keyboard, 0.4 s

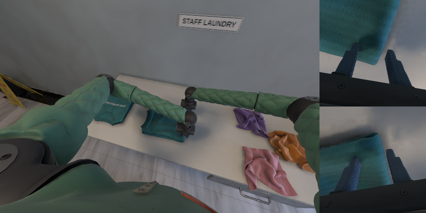R 211 740 567, 0 100 0, 97 0 -24, 45. L 161 740 364, 0 100 0, 97 0 -25, 45. Base. Head 16 49. Camera 1587, 0 76 65, 100 0 0

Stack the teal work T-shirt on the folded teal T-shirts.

R> a1 f10 L> f9
